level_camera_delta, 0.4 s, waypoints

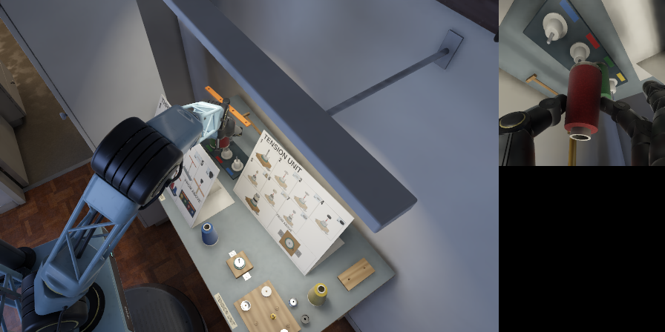R -119 993 817, 1 88 47, -100 -3 9, 39, tips 0 -29 175, 30 95 176, 0 33 177, -30 97 176. Base. Camera 1982, -2 83 55, 100 2 0

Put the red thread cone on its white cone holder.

R505516503503491489485t500519494i500501500m500469489r500500500 B500500500
